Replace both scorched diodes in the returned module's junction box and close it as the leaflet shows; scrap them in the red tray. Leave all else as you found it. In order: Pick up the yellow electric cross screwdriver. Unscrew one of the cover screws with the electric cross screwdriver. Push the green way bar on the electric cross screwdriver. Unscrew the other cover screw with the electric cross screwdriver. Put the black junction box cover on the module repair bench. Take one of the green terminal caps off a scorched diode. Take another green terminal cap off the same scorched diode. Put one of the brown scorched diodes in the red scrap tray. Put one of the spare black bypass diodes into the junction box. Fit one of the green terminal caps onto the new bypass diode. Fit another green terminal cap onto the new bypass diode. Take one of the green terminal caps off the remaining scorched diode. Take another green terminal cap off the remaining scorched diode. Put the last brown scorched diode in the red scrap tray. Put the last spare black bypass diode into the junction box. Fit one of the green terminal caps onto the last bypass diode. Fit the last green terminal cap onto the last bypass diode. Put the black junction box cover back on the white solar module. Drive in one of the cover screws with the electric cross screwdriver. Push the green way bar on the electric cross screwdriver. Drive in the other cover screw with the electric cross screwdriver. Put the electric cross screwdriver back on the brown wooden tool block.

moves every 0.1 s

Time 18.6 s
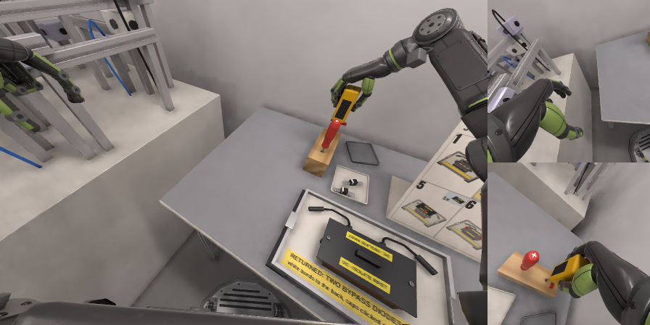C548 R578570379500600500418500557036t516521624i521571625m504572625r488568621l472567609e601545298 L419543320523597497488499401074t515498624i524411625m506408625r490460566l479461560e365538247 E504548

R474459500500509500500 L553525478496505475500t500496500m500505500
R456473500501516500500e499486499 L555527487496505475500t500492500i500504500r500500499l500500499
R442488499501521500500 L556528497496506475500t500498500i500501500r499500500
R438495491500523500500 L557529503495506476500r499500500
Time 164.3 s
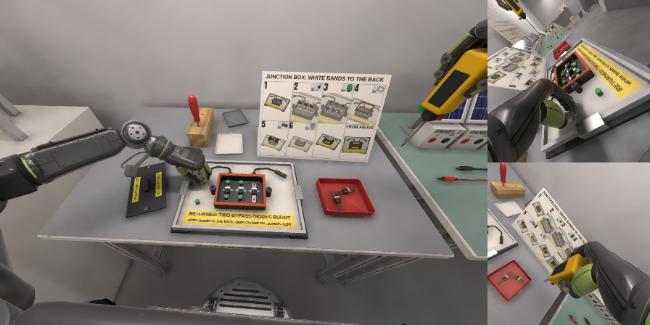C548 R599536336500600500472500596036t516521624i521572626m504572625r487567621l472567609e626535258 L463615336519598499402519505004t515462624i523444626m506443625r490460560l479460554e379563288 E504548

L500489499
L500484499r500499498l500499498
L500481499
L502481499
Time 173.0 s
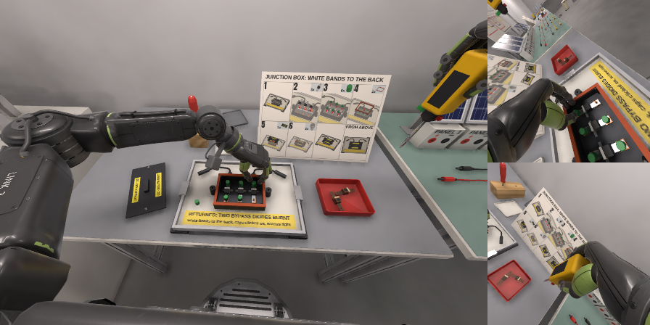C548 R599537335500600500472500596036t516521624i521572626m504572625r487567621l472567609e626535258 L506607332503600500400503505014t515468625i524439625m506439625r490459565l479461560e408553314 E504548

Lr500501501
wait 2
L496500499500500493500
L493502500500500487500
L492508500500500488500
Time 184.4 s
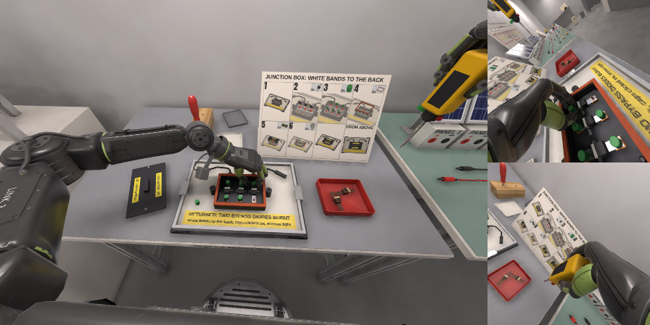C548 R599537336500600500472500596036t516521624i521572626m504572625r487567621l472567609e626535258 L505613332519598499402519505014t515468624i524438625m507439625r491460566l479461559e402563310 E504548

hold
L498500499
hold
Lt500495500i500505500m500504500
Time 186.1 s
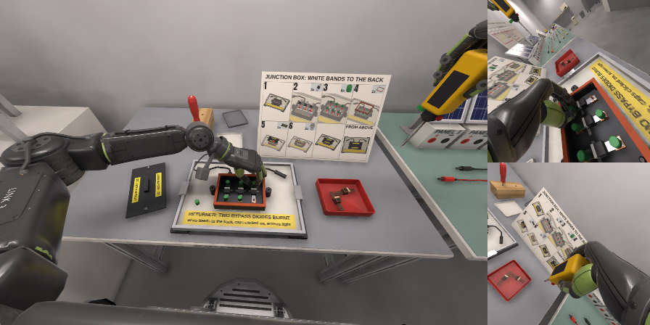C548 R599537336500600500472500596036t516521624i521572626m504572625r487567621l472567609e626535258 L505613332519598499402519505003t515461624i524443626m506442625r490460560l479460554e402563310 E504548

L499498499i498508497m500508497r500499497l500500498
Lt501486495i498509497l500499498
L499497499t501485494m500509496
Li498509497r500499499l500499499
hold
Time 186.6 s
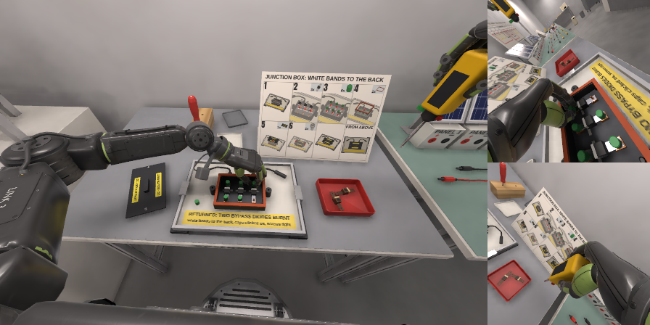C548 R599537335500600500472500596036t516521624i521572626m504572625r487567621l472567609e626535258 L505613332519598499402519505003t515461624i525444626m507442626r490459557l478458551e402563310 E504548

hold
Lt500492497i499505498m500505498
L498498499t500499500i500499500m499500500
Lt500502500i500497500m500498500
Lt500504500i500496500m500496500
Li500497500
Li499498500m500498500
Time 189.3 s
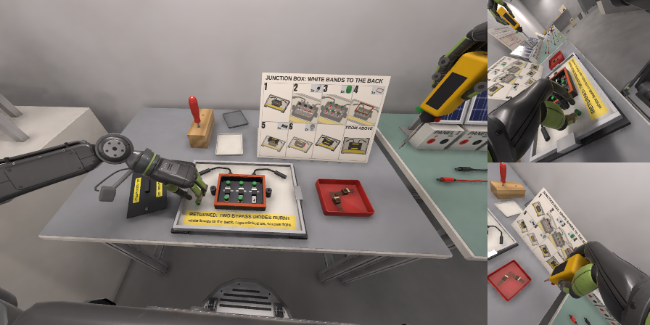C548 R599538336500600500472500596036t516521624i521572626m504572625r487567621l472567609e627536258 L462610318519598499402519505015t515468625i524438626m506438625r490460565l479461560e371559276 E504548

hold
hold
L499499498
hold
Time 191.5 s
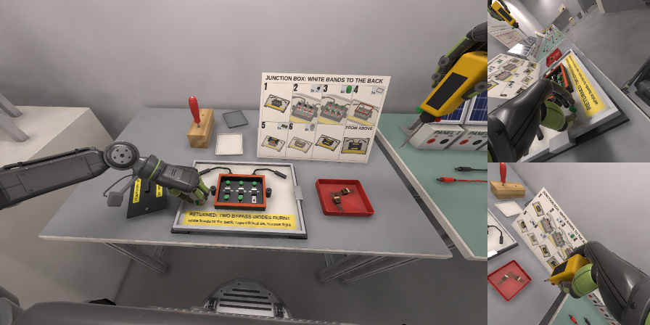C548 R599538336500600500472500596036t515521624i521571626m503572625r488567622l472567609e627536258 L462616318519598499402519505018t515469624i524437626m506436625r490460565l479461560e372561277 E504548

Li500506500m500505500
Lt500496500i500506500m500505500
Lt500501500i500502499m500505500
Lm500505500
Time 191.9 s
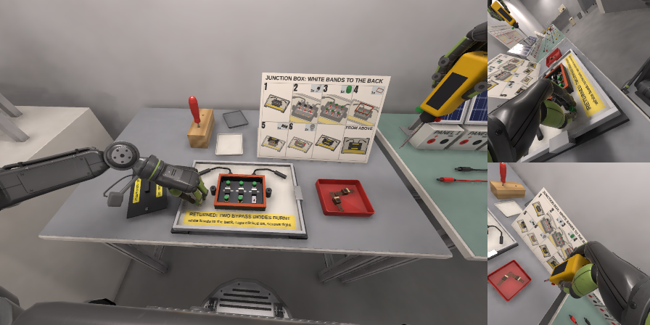C548 R599538336500600500472500596036t515521624i521571626m503572625r488567622l472567609e627536258 L462616318519598499402519505007t515465625i524443626m506443626r490460565l479461560e372561277 E504548

Rt502534488 Lt501494498i499505498m500502498
Lt502486496i498508498m499503497r500499498l501499498
Lt502481493i498510497m499505496r500500497
Lt502482494m499506497l501500497
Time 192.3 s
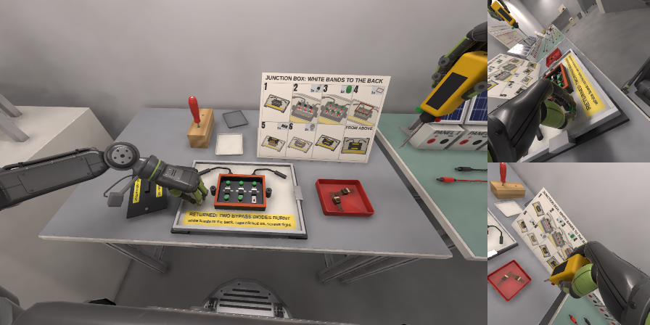C548 R599538336500600500472500596036t516521624i521572626m503572625r488567622l472567609e627536258 L462616318519598499402519505004t515463624i524444626m506444624r490460564l479460558e372561277 E504548

Lt502484494r500500497l500500497
Lt502485495m500507497r500500497
Ll500500498
L500499499r500500497l500499498
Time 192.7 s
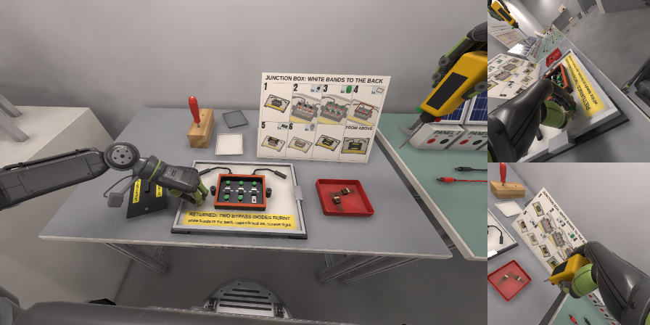C548 R599537336500600500472500596036t516521624i521572626m503572625r488567622l472567609e627536258 L462616318519598499402519505003t514462624i525445626m506444625r491460560l479461555e372561277 E504548

L500494499
L499488499r499499497l500499498
L499484499
L500482499l500499498
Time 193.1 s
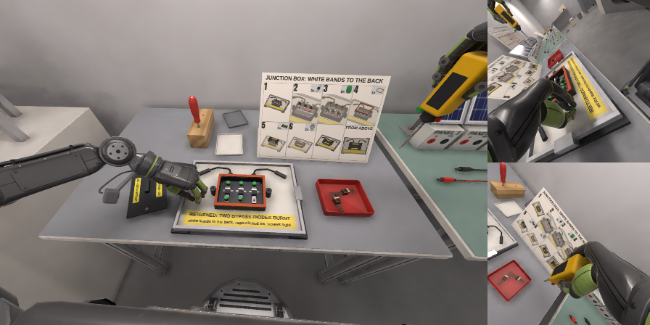C548 R599537336500600500472500596036t516521624i521572626m503572625r488567622l472567609e627536258 L462612318519598499402519505003t514462624i525445626m506444625r490459557l478459552e372560277 E504548

L503482499
L508484500r500498499
L523490500
Rt503534489m501488496 L538496500500500501500e516498531
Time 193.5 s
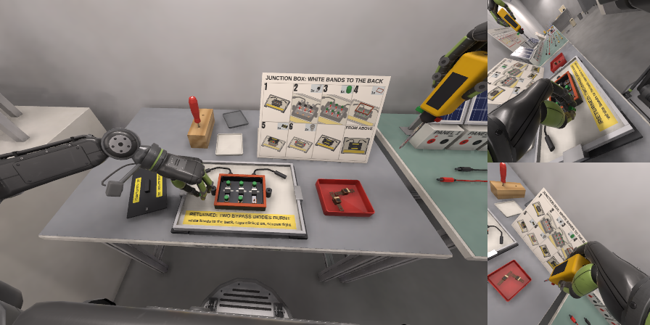C548 R599537336500600500472500596036t516521624i521572626m503572625r488567622l472567609e627536258 L469606318519598499402519506003t514462624i525445626m506444625r490458556l478458551e373559280 E504548

L551498500
L558498500
L560498499501499501500
L556499499
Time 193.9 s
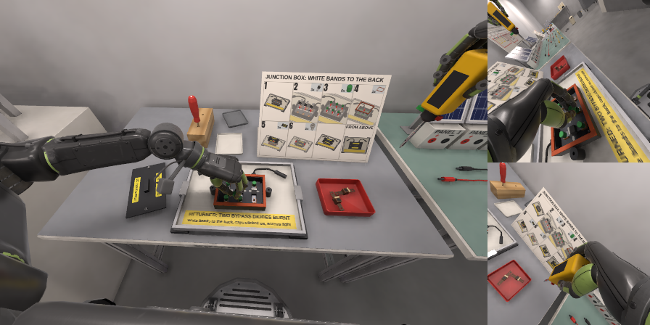C548 R599537336500600499472501596036t517521624i521572626m504572625r488567622l472567609e626535258 L490606318517599499402517505003t514462624i525445626m506444625r490457556l478458551e387558299 E504548

L544501499500500500500
L530503499e527499520
L515507499
L504509499
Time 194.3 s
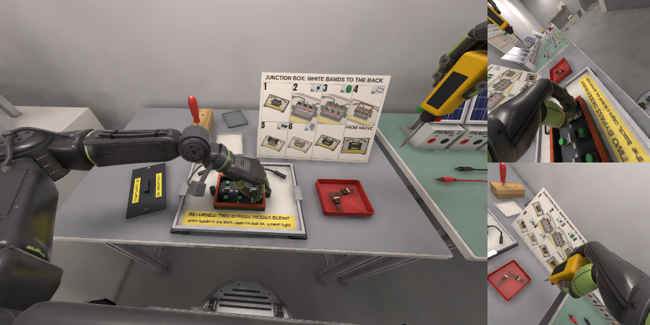C548 R599537335500600500472500596036t517521624i521572626m504572625r488567622l472567609e626535258 L505609318516599498401516505003t514462624i525445626m506444625r490457556l478458551e399558309 E504548

L499507499t503485495i497510496
L499502500501500500500
hold
L499499499
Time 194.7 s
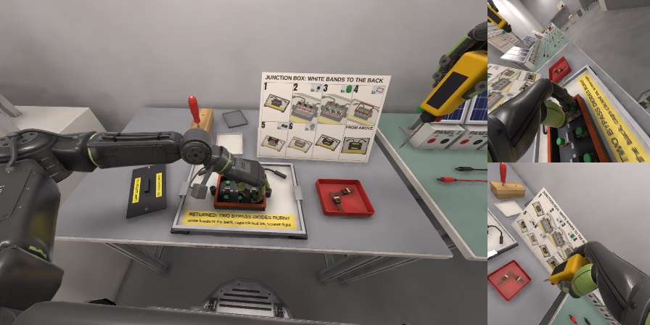C548 R599537336500600500472500596036t517521624i521572626m504572625r488567622l472567609e626535258 L505610318516599499401516505003t514462624i525445625m506444625r490457556l478458551e400560309 E504548

hold
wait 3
L498500499
L498502500
L498503500
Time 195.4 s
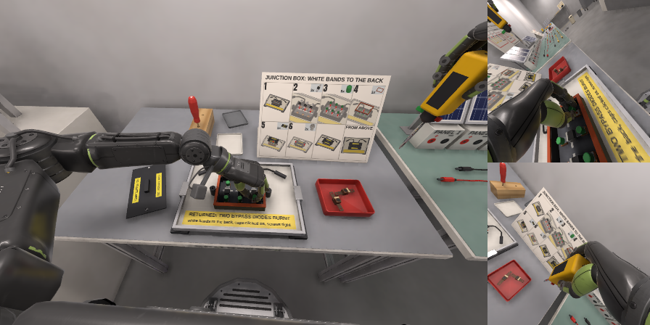C548 R599537336500600500472500596036t517521624i521572626m504572625r488567622l472567609e626535258 L505611318516599499401516505003t514462624i525445625m506444625r490457556l478458551e399560309 E504548

L499502499
L499502498
L499502499
L499502499
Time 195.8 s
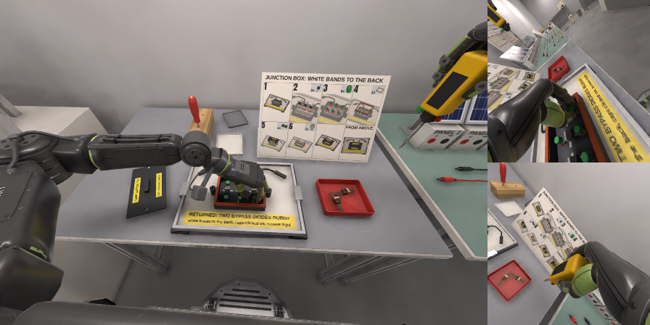C548 R599537336500600500472500596036t517521624i521572626m504572625r488567622l472567609e626535258 L505612318516599499401516505003t514462624i525445625m506444625r490457556l478458551e399561309 E504548

L499501499
hold
hold
hold
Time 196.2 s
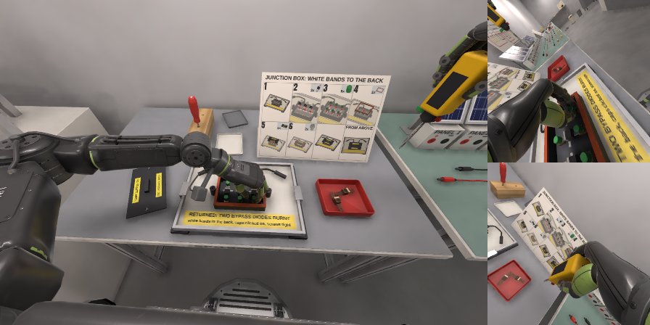C548 R599537336500600500472500596036t517521624i521572626m504572625r488567622l472567609e626535258 L505612318516599499401516505003t514462624i525445625m506444625r490457556l478458551e399561309 E504548

Lt502492497i498505498m500503498
Lt500501500i500501500m500501500
Lt500502500i500498500m500498500
Lt500503500i500496500m500496500
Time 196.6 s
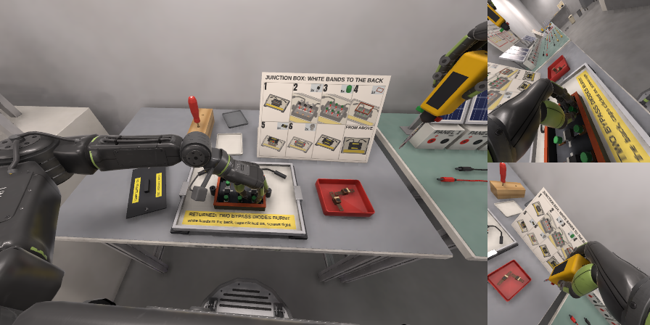C548 R599537336500600500472500596036t517521624i521572626m504572625r488567622l472567609e626535258 L505612318516599499401516505007t514465624i525444626m506443625r490457556l478458551e399561309 E504548

Lt500503500i500496500m500496500
Li500497500m500497500
Li500497500r500501502l500501501
Rt501534488 Lr500503503l501503503
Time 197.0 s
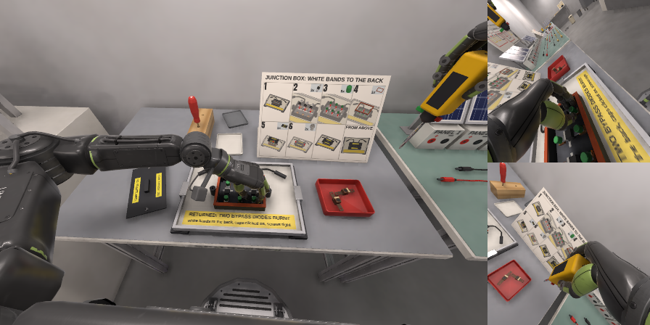C548 R599537336500600500472500596036t517521624i521572626m504572625r488567622l472567609e626535258 L505612318516599499401516505013t514467624i525439625m506439625r490458557l478459552e399561309 E504548

Lt501500500i499499500r500502506l501502505
Lm500499501r500501504l500501503
L499498499r500500503l500500502
L499494499r500500502l500500502
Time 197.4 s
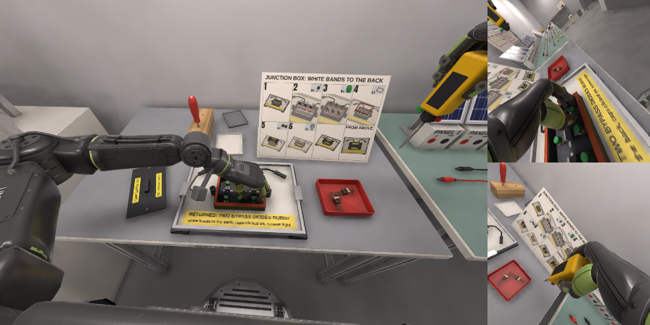C548 R599537336500600500472500596036t517521624i521572626m504572625r488567622l472567609e626535258 L505612318516599499401516505014t515467624i524439625m506438626r490460562l478461556e399561309 E504548

L500490499500500501500t500501500r500500502
L501488498500500504500r500500502
L502490498500500507500r500500502l501500502
L503494498501500509500r500500502
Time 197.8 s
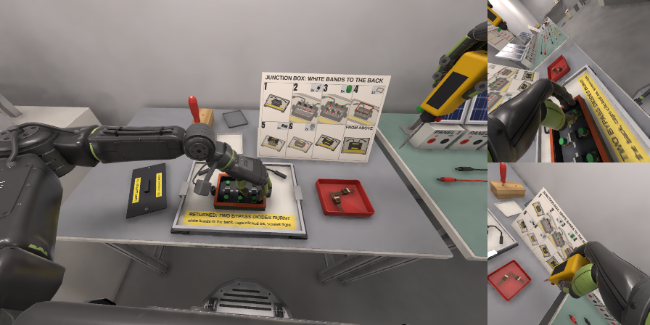C548 R599537336500600500472500596036t517521624i521572626m504572625r488567622l472567609e626535258 L505608318509600499401509505015t515468624i524439625m506438626r490460565l479461558e402557311 E504548

L502498499501499508500
L501499499l500500501
hold
hold
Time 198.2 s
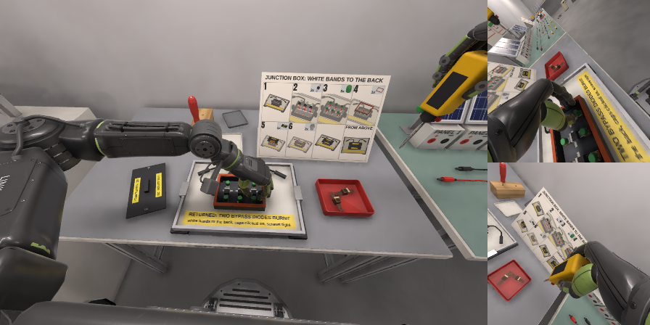C548 R599537336500600500472500596036t517521624i521572626m504572625r488567622l472567609e626535258 L505608318503600500400503505015t515468624i524439625m506438626r490460566l479461560e405554313 E504548

hold
hold
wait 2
L499501499500501500500t500495500i500505500m500506500
L498502498
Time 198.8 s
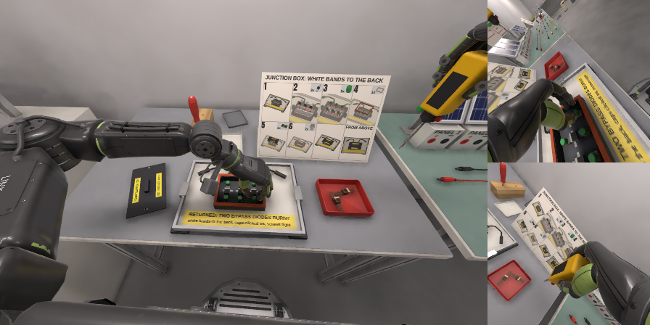C548 R599537336500600500472500596036t517521624i521572626m504572625r488567622l472567609e626535258 L506608318503600500400503505013t515467624i524440626m506439626r490460566l479461560e405555313 E504548

L498503498i500506500m500506500
L499502499t500496500i500506500m500506500
L499501499t500496500i500506500m500506500
L499501499t500496500
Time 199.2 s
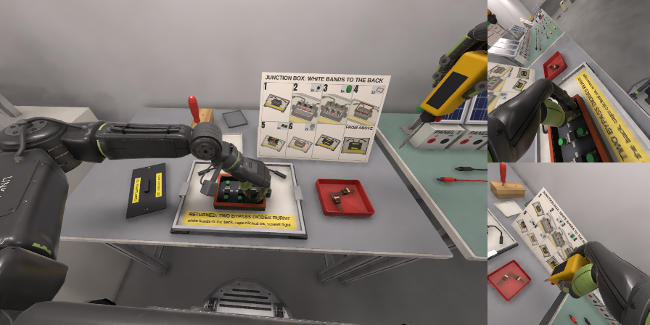C548 R599537336500600500472500596036t517521624i521572626m504572625r488567622l472567609e626535258 L505610318503600500400503506000t515461624i524448626m506448626r490460566l479461560e405555313 E504548

L499501499t500496500
L499501500t500499499i499502499m500501499
L499503499t501494498i499504498m500503498r500500499l500500499
L499505499t501490496i498505498m500505497r500500497l501500497
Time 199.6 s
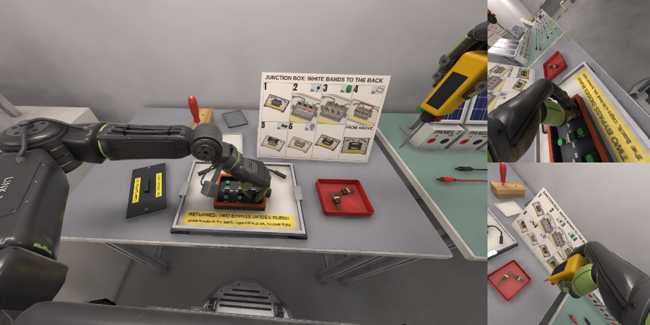C548 R599537336500600500472500596036t517521624i521572626m504572625r488567622l472567609e626535258 L506610318503600500400503506000t515460624i523451625m506451625r490460565l479461559e405556313 E504548

L498506499i499506498m500506498
L498507498t501493498i499504499m500504499r500500497l501500497
Lr500500497l500500498
Ll500499498
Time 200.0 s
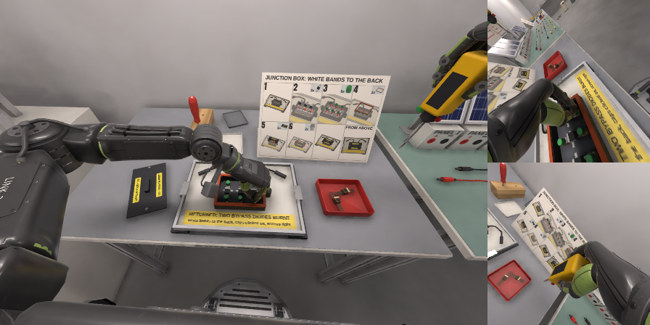C548 R599537336500600500472500596036t517521624i521572626m504572625r488567622l472567609e626536258 L506611318504600501400504506000t515460624i523451625m506452624r490460561l479461556e405556313 E504548

Lr500499498
Lt501491497i499504498l500499499
hold
Lt501489496i499505498m499504498r500499498l500499498
Lr500500498
L498502499t501493498i499501500m500499500r499500500l501500500
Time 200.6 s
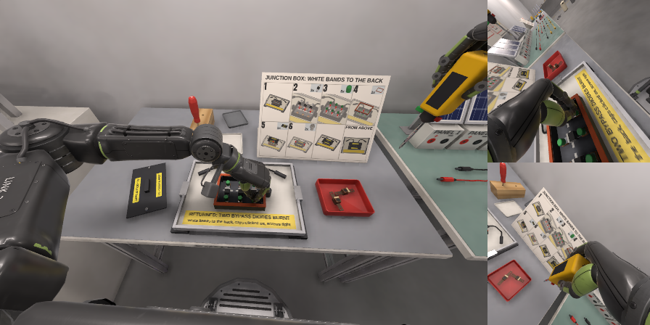C548 R599537336500600500472500596036t517521624i521572626m504572625r488567622l472567609e626535258 L506611318504600501400504506000t515460624i524452625m506453624r490459559l479459553e405556313 E504548

L499497499t501502499i501492501m500492501r500502503l501502503
L499493499t500508500i500491500m500487501r500501507l500501506
L499491499t500509501i501490500m500489501l500501505
L498493499i500491500
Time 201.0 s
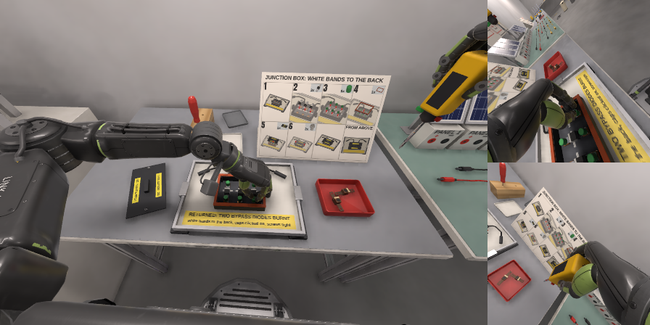C548 R599537336500600499472501596036t517521624i521572626m504572625r488567622l472567609e626535258 L506609318503600500400503506004t515463624i524447626m506443625r490461563l479461557e405555312 E504548

Li500494500
Ll500500501
Rt500534488
Lr500500501
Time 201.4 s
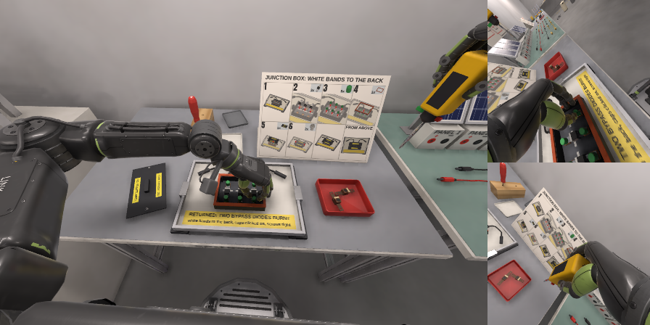C548 R599537336500600500472500596036t517521624i521572626m504572625r488567622l472567609e626535258 L505608318503600500400503506014t515468625i524439626m506439625r490460566l479461560e405555312 E504548

hold
hold
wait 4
L495500499500500493500e488505493
L492502500499500487500
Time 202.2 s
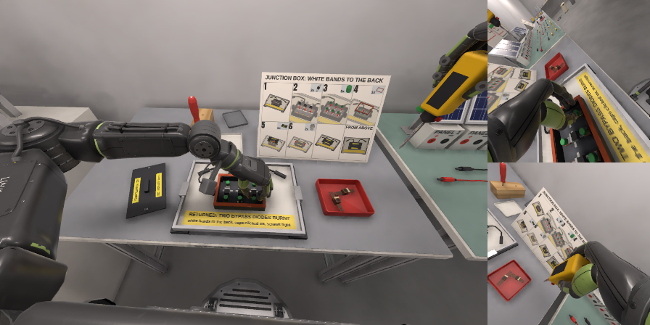C548 R599537336500600500472500596036t516521624i521572626m504572625r488567622l472567609e626535258 L505608318504600500400504506014t515468625i524439626m506439625r490460566l479461560e403556311 E504548

L492508500499500488500
L495512500500500493500
L498512500500500497500
L500509500
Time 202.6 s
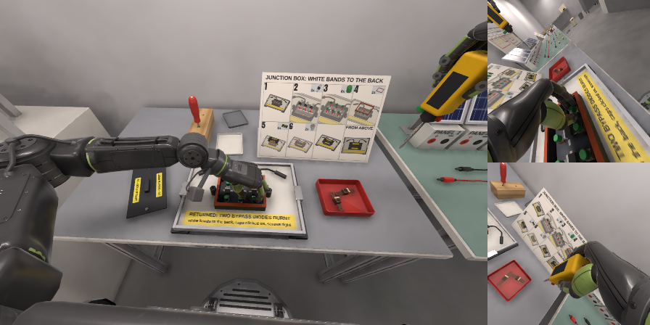C548 R599537336500600500472500596036t516521624i521572626m504572625r488567622l472567609e627535258 L504613319519598499402519506015t515468625i524439626m506439625r490460566l479461560e398562307 E504548

hold
hold
hold
Lt500494500i500506500m500504500
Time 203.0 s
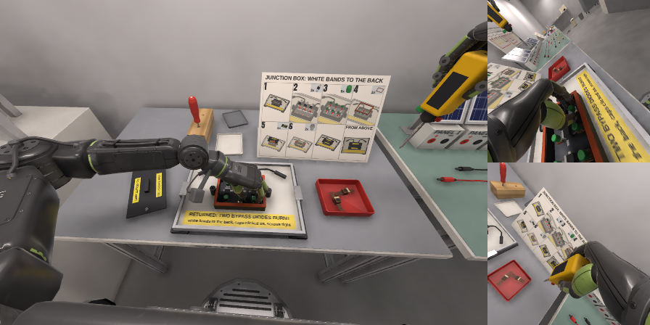C548 R599537336500600500472500596036t516521624i521572626m504572625r488567622l472567609e626536258 L504614319519598499402519506014t515468625i524439626m506439625r490460566l479461560e398563307 E504548

hold
Lt500494500i500502500m500502500
Lt500494500m500499500
Lt500497499i499505499m500502499
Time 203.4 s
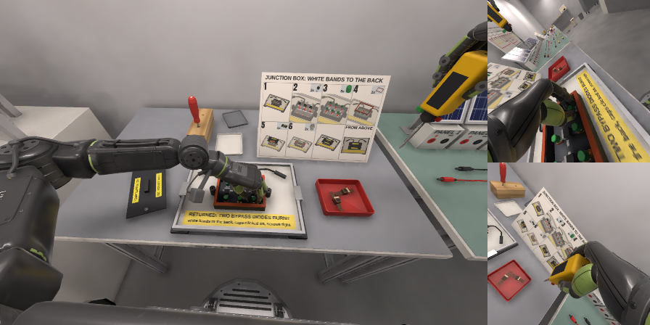C548 R599537336500600500472500596036t516521624i521572626m504572625r488567622l472567609e626535258 L504614319519598499402519505007t515462625i524441626m506440625r490460566l479461560e398563307 E504548

Lt501491497i498509498m500506498r500499498l500500498
Lt501486494i498512496m500509496r500500497l501500497
Lt501484494i498512496m500510496r500500497
Lt501483494r500500497l501499497
Lr500500497
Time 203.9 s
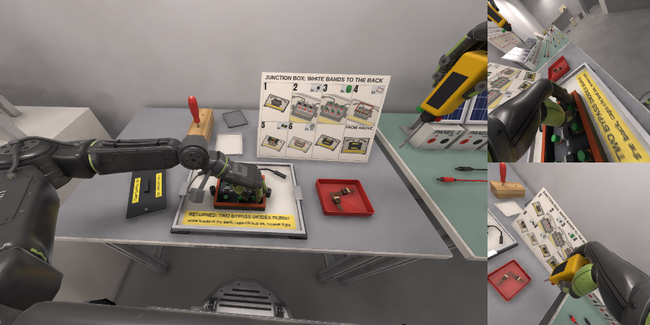C548 R599537336500600500472500596036t516521624i521572626m504572625r488567622l472567609e626535258 L504614319519598499402519505003t515461624i525444626m507442625r490460563l479461557e398563307 E504548

Lm499509496r500500497l500500498
Lr500500497l500500498
hold
Lr500499497l500499498
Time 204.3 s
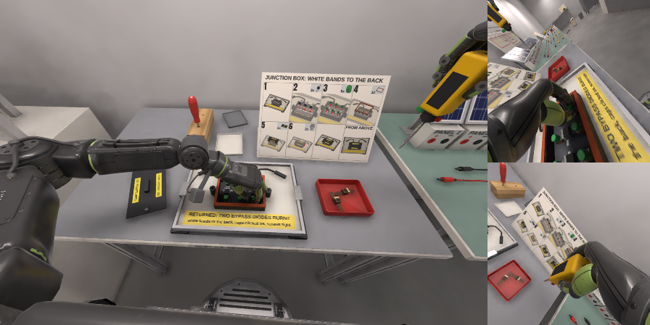C548 R599537336500600500472500596036t516521624i521572626m504572625r488567622l472567609e626535258 L504614319519598499402519505002t515460624i525444626m506442625r490460559l479460554e398563307 E504548

L499498499
hold
L499498498r499499498l500499498
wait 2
Lt501488495i497508497m500507497r500499500
Lt500496499i499503499m500502499
Lt500501500i500499500m500499500r500500501l500500501
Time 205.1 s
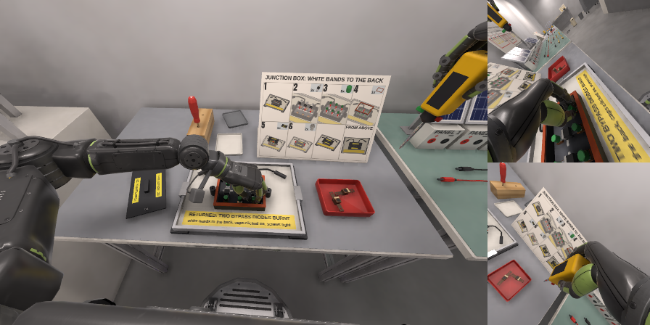C548 R599537335500600500472500596036t516521624i521572626m504572625r488567622l472567609e626535258 L504614318519598499402519505004t515462625i525444626m506441625r490458556l478458551e398563307 E504548

Lt500503500i500497500m500497500
Lt500504500i500495500m500495500r500501500
Lt500506499i500494499m500494499r500500503l500500502
Lt500504500i499496499m500495500r500501504l501502505
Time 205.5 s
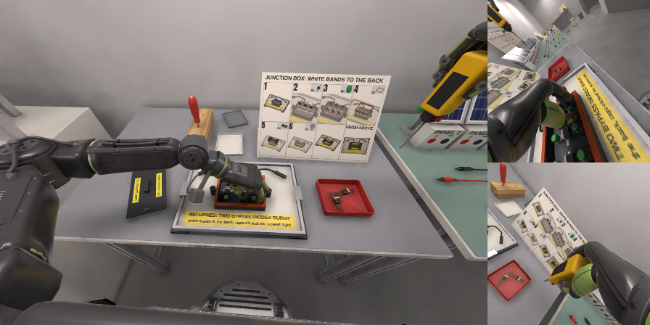C548 R599537335500600500472500596036t516521624i521572626m504572625r488567622l472567609e626535258 L504613318519598499402519505014t515467624i525438626m506436625r490459558l478459553e398563307 E504548

Rt502534489r500495499 Li499499499m500496500l500501503
L499499500i499501500r500501506l501503504
Ll501501503
Lr500500504l501501503
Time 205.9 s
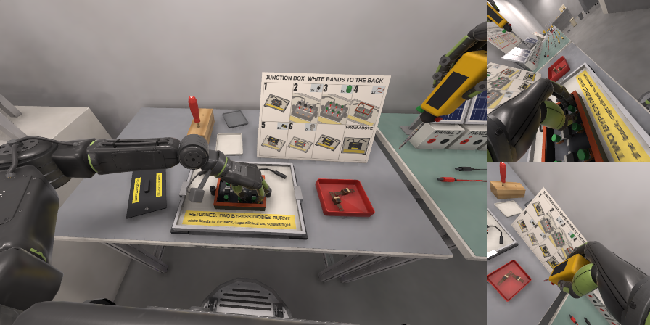C548 R599537336500600500472500596036t517521624i521572626m504572625r487566622l472567609e626536258 L504613318519598499402519506017t515468625i524438625m506435625r490460565l479461558e398563307 E504548

L499495499m501499501
L499491499l500500501
L496486500m500502501
L489484501500498500500m500504500
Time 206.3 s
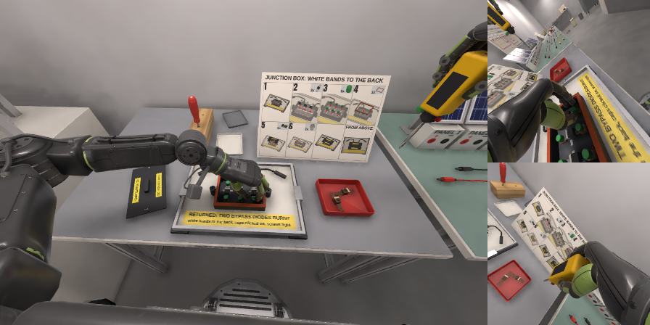C548 R599537336500600500472500596036t517521624i521572626m504572625r487566622l472567609e626535258 L503609319519598499402519505016t515468625i524438625m507435626r490460566l479461559e397561307 E504548

L473484504500496501500m500504500
L456486506500495503500
L443488509500493503500e464490466
L436490510500492503500e462489459
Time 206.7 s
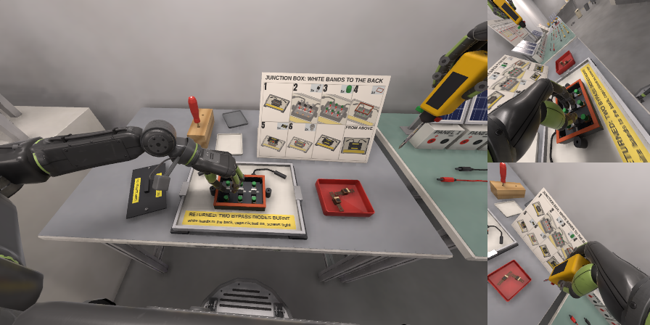C548 R599537336500600500472500596036t517521624i521572626m504572625r487566622l472567609e626536258 L483604322516599501401516496015t515468625i524438625m507438626r490460566l479461559e385558297 E504548

L432494512500493504500e465493456
L432498512499493504500e471495457
L432499512499493504500
L432501511499493504500
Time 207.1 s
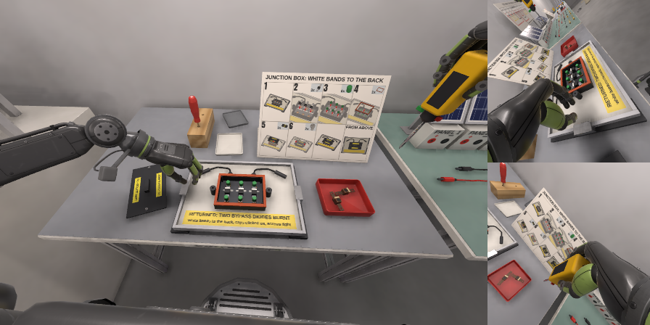C548 R599537336500600500472500596036t517521624i521572626m504572625r487566622l472567609e627535258 L455603328510599502402511485015t515468625i524438625m507438626r490460566l479461559e372554278 E504548

L432504512499493504500
L434509512499493504500
L439514510499493504500
L446517509499493504500
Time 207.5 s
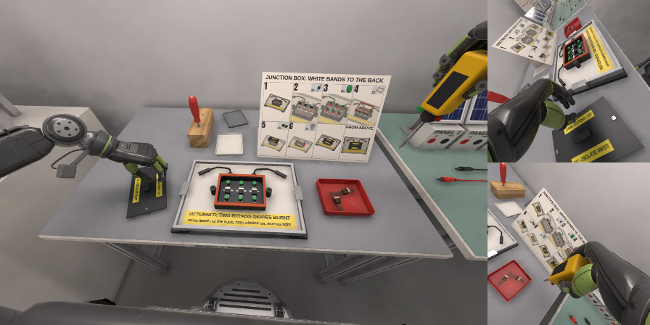C548 R599537336500600500472500596036t517521624i521572626m504572625r487566622l472567609e627535258 L427608333505600501403506475015t515468625i524438625m507438626r490460566l479461559e367554265 E504548

L461514506500495503500
L476509504500497502500
L490503501
L497500499
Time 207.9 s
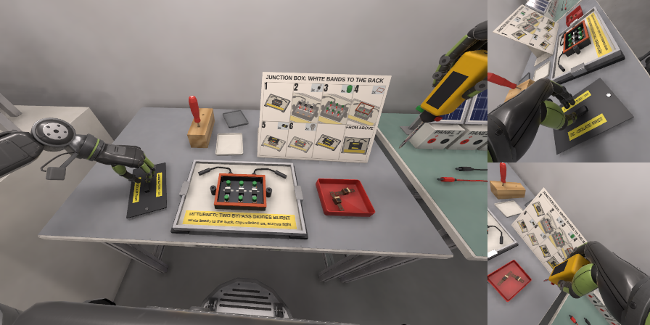C548 R599537336500600499472501596036t517521624i521572626m504572625r487566622l472567609e627535258 L418611335503600501404503471015t515468625i524438625m507438626r490460566l479461559e366555262 E504548

hold
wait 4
L501499500
hold
Rt500534488r501495498
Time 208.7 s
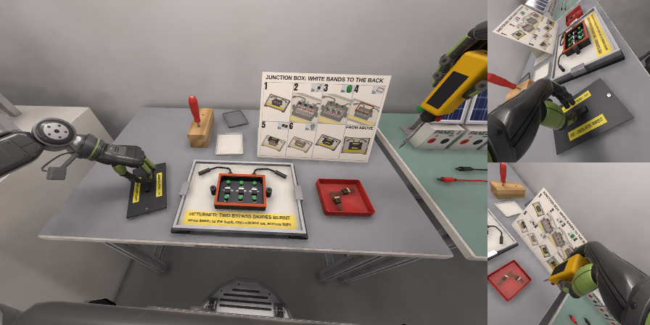C548 R599537336500600500472500596036t517521624i521572626m504572625r487566622l472567609e627535258 L419611335503600501404503471015t515468625i524438625m507438626r490460566l479461559e366555262 E504548

hold
hold
hold
hold
hold
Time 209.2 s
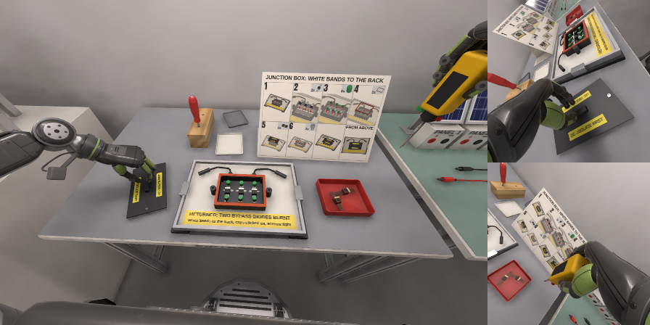C548 R599537336500600500472500596036t516521624i521572626m504572625r487566621l472567609e627535258 L419611335503600501404503471015t515468625i524438625m507438626r490460566l479461559e366555262 E504548

L500505499t500505500i500495500m500496500
L499511499500499500500
L499512499
L499511498i500499500
